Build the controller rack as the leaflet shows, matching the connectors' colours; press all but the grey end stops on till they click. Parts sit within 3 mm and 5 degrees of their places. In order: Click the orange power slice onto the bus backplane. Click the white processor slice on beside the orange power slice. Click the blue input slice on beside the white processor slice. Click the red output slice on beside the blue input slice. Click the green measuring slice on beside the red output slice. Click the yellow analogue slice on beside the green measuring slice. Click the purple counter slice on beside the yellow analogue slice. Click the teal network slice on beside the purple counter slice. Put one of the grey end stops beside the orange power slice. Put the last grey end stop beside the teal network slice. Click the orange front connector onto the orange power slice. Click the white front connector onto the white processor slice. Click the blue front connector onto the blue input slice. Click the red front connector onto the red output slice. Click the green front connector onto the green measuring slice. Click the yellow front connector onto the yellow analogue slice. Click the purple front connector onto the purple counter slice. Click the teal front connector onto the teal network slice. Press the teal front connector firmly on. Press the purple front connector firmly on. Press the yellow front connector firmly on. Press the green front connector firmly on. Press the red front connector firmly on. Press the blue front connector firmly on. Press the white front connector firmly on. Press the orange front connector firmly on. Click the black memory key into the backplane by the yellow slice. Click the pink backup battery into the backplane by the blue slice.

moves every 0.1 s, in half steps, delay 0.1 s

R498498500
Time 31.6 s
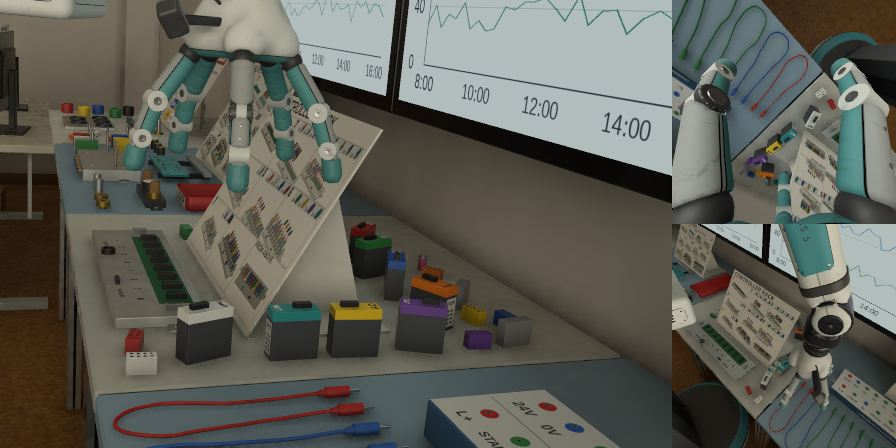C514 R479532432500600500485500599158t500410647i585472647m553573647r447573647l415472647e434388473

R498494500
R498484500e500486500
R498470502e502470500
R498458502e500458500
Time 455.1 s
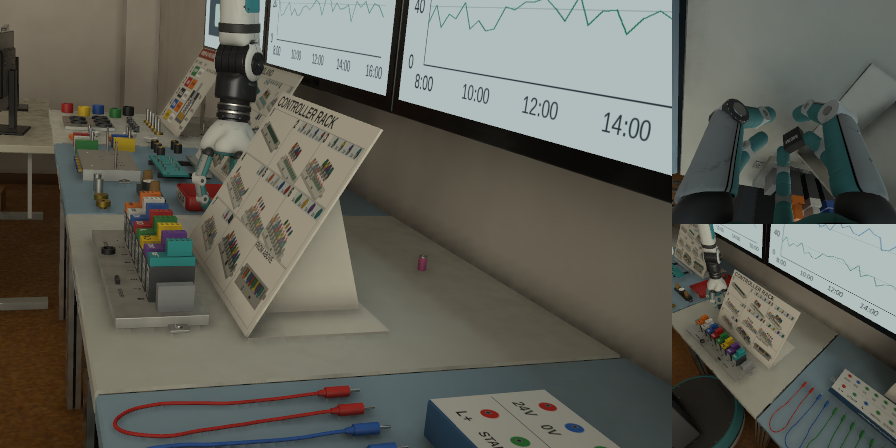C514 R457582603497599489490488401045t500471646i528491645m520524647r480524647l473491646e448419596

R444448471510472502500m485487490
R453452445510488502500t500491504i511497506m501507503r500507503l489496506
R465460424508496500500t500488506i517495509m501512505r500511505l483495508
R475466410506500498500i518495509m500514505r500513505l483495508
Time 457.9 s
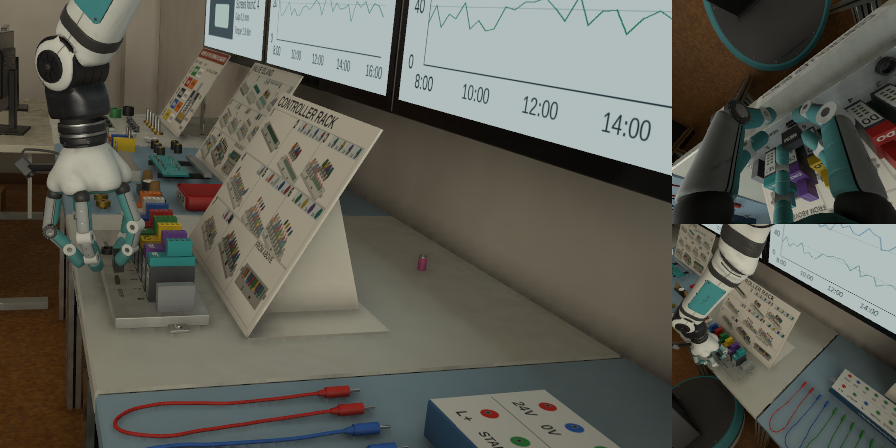C514 R429582511515599505593484533043t500471647i527491647m519523647r481523647l473491647e464435475

Rm483497495
Rr517497495
Rm482497495
Rr518497495
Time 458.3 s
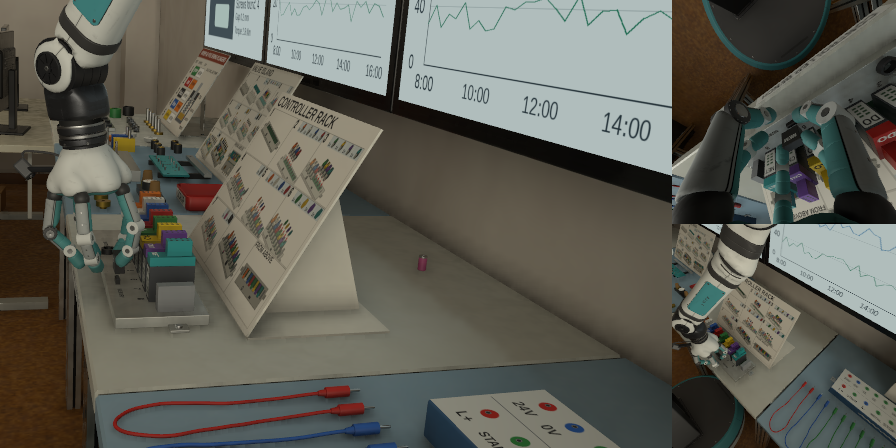C514 R429582511516599505593483533043t500471647i527491647m519523647r481523647l473491647e463436474

Rm482497494r518497494
Rm481497494
Rr519498494
hold
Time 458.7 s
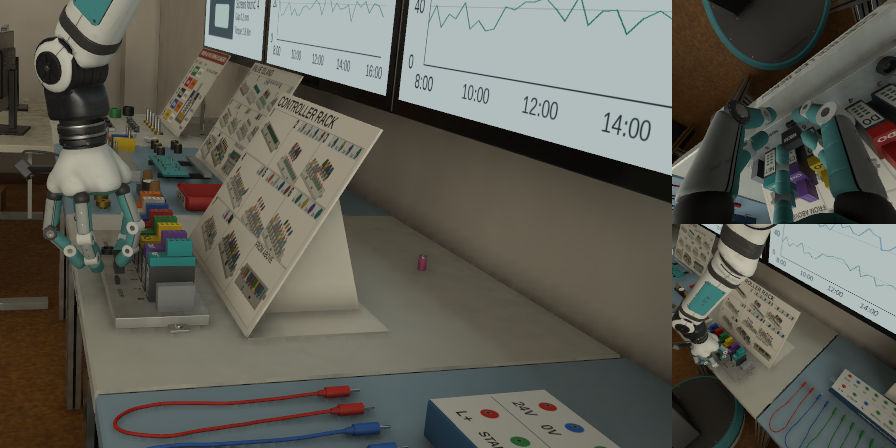C514 R429582511516599505593483533043t500471647i527491647m519523647r481523647l473491647e463436474

R500498502m480498493r520498494
hold
Rm479498493r520498493
Rm479498493r521498493
hold
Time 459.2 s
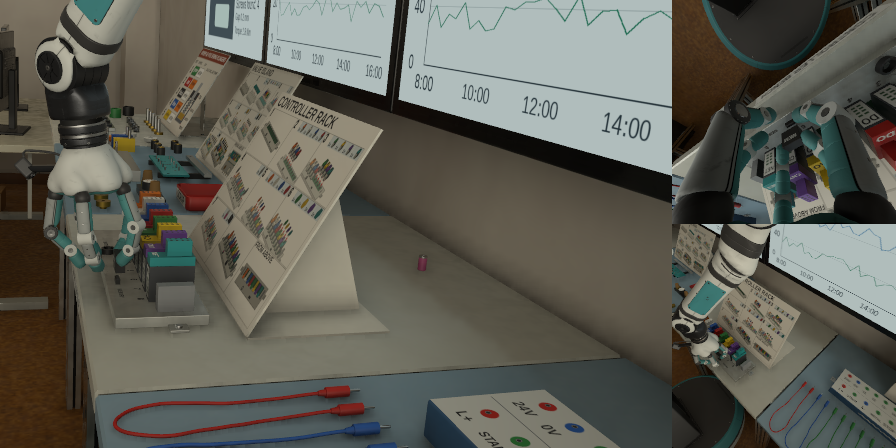C514 R429582511516599505593483533043t500471647i527491647m519523647r481523647l473491647e464435475

R496500502500498502500r522498493
R492504502m478498492
R492508502500498502500r522498492
R496508500500498502500m477498492r523498492
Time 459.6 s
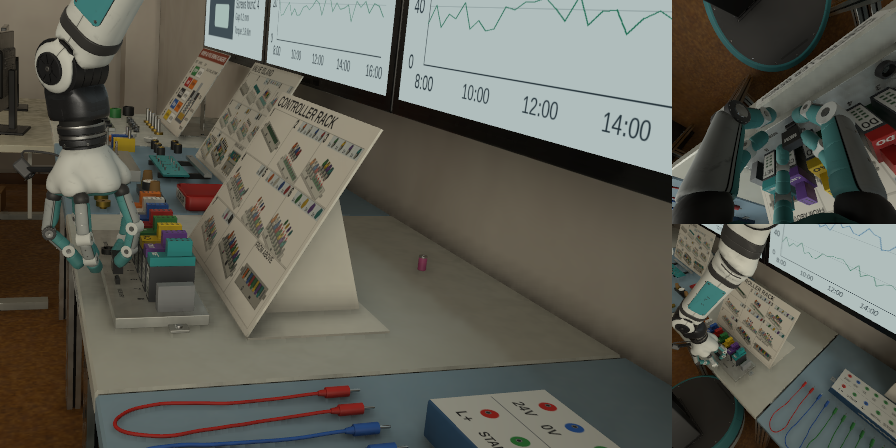C514 R428583511515599505593484534043t500471647i527491647m519523647r481523647l473491647e464436475

hold
R500502502
R500502502m476498492r524498492
R502502500
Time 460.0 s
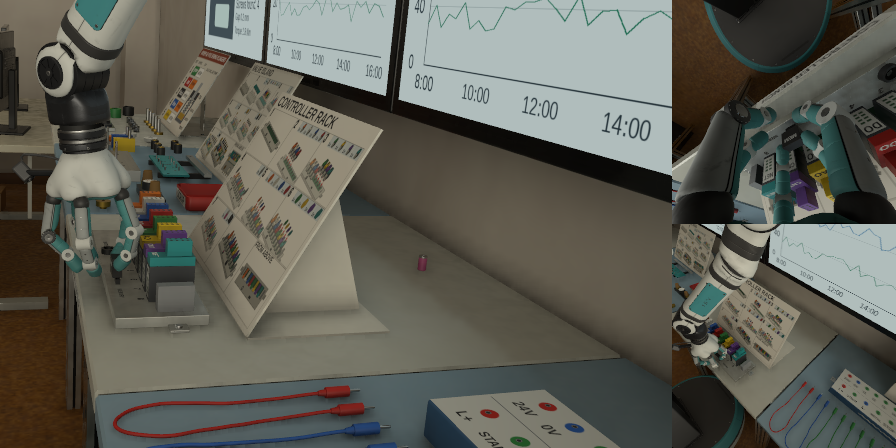C514 R428584511514599505593485534043t500471647i527491647m519523647r481523647l473491647e464437475

R502502500
R500504500m475498491r525498491
R500504500
Rm474497491r525497491
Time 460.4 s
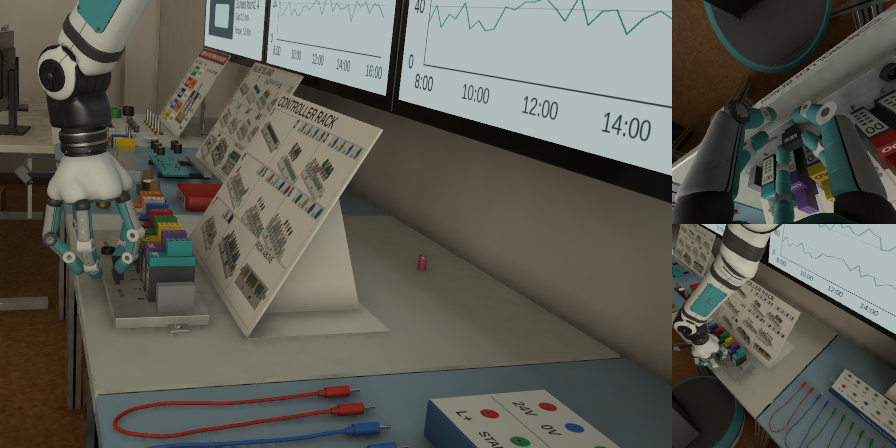C514 R428585511514599505593485534043t500471647i527491647m519524647r481523647l473491647e464437476

Rr526497491
hold
Rm473497491
Rm473497490
Rm472497490r527497490
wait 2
R498496500m471496490
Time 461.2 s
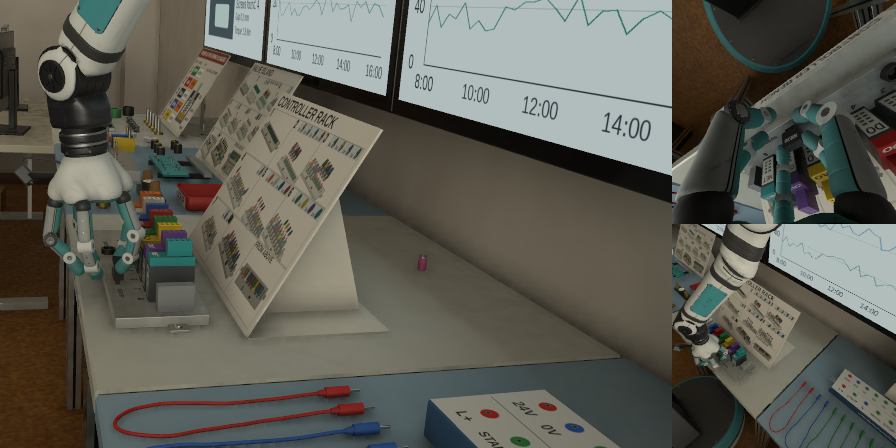C514 R429585511514599505593485534043t500471647i527491647m519524647r482524647l473491647e464438476

R500492500m471496489r528497490
R502494498m470496489
R502498498r528496489
R500500498m470495488r529496489
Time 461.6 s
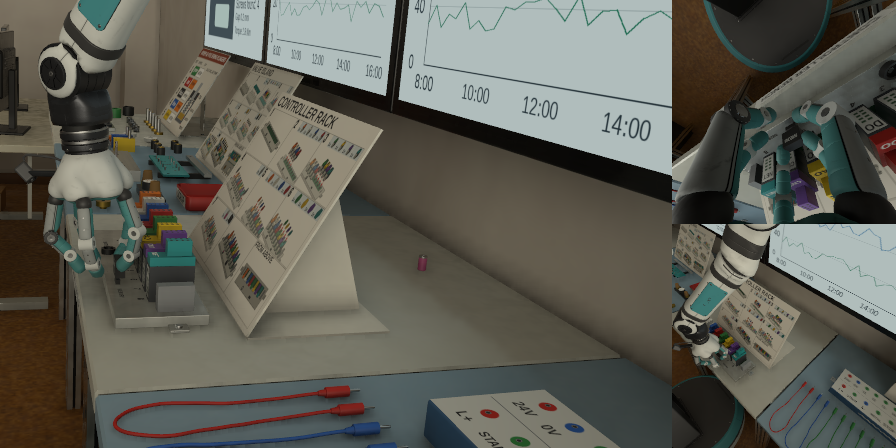C514 R429584511514599505593485534044t500471647i527491647m519524647r481524647l473491647e465436476

R498502500
R498504500r530496488
R500506500m469494488
Rm469494487r530495488
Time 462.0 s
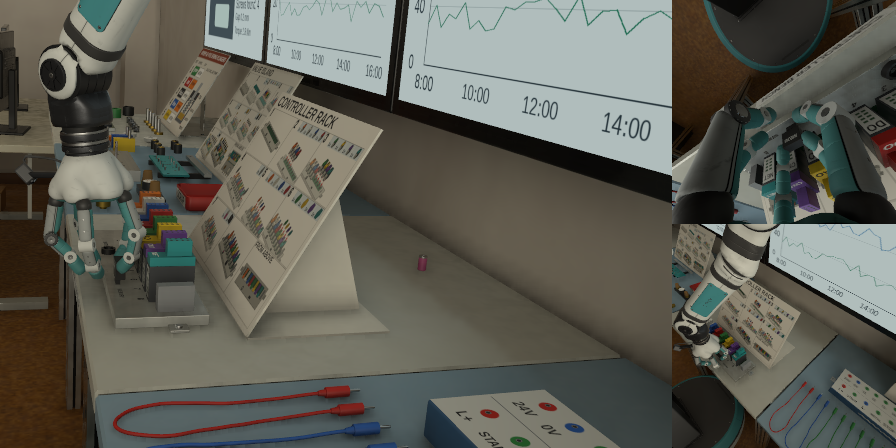C514 R429585511514599505593485534044t500471647i527491647m519524647r481524647l473491647e464437476

hold
Rr531495488
Rm468494487r531495487
hold
Rm468493486
Rr532495487
Rm467493486
Rr532495486
R498496500m467493485
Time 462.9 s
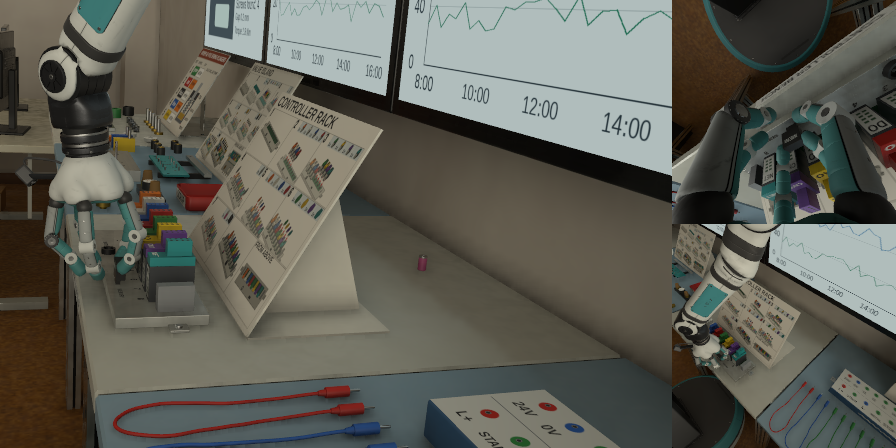C514 R429585511514599505593485534043t500471647i527491647m519524647r481524647l473491647e464437476

R498492500r533494486
R496494502m466493485
R494498502
R494500502m466492484r534494485
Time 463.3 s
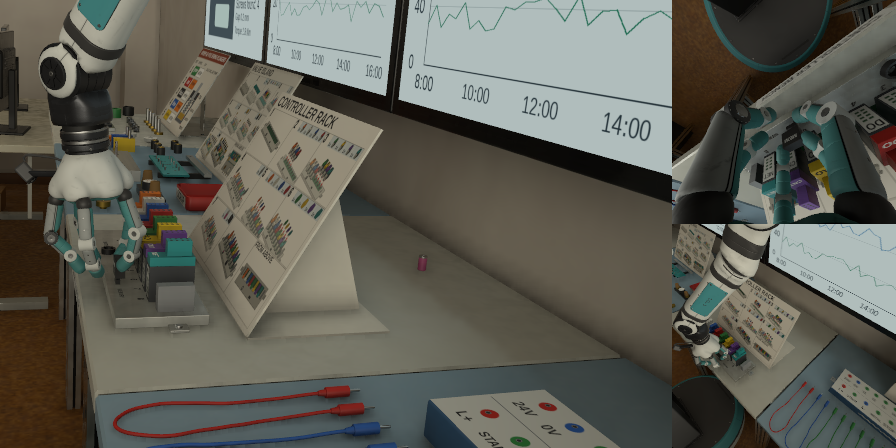C514 R429584511514599505593485534043t500471647i527491647m519524647r481524647l473491647e464436476

R498502502
R498504500
R498506500m465492484
Rr535494484
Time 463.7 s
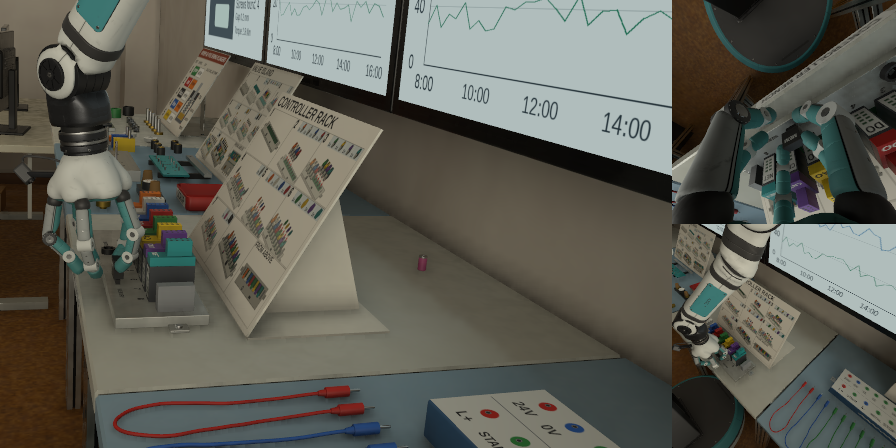C514 R428585511514599505593485534043t500471647i527491647m519524647r481524647l473491647e464437475

Rm465492483
Rm464492483
R500500498500500500500
Rr536493484
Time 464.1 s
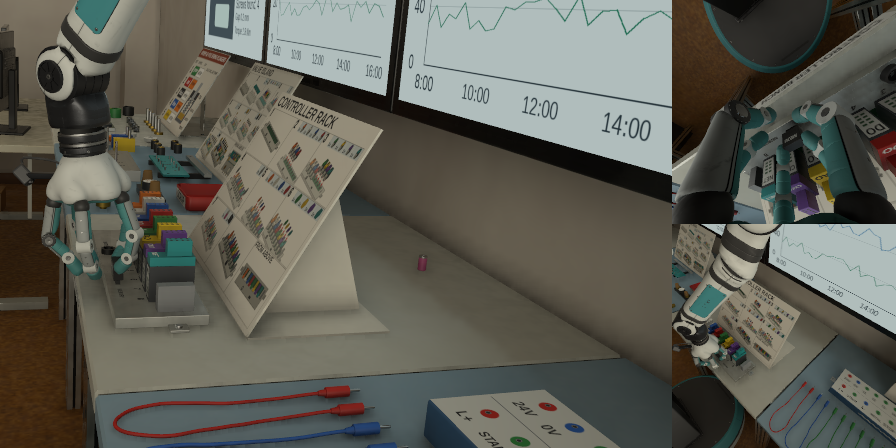C514 R428585511514599505593485535043t500471647i527491647m519524647r481524647l473491647e464438475

Rm464491482r536493483
Rm463491482
hold
hold
R500496500r537494483
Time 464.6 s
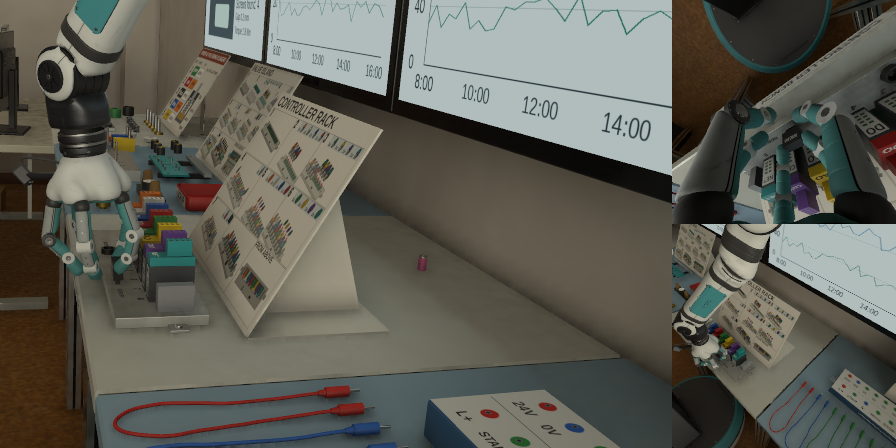C514 R428585511514599506593485535043t500471647i527491647m519524647r482523647l473491647e463438475

R500492500m462491481
R502494498r537494482
R502498498
Rr538494482
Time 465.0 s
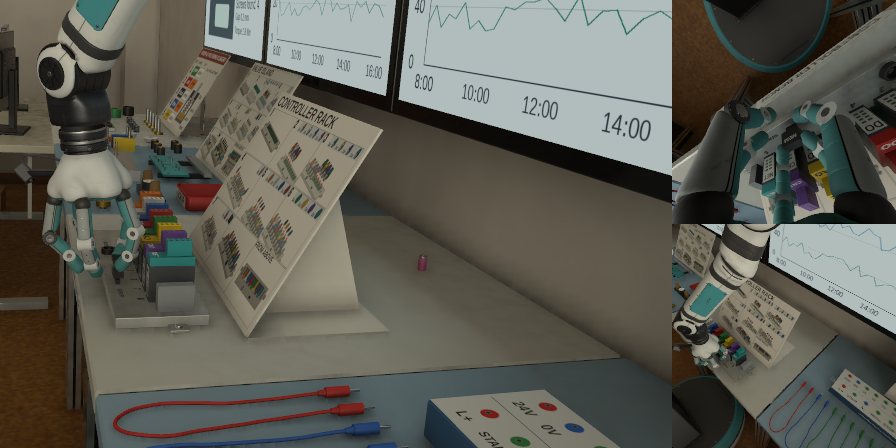C514 R429584511514599505593485534042t500471647i527491647m518523647r481523647l473491647e464437475

R500502500
R498504500m462492481r538494482
R498506500m462492480r538493482
hold
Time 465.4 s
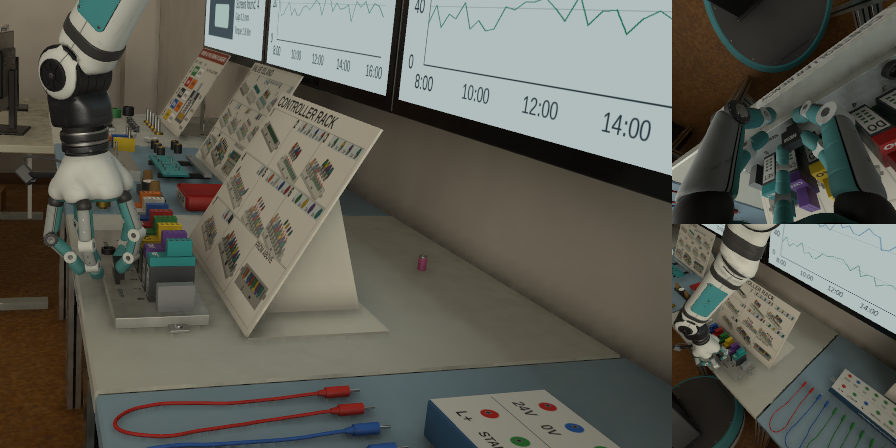C514 R429585511514599505593485534042t500471647i527491647m518523647r481523647l473491647e464437475

Rr538493481
hold
hold
hold
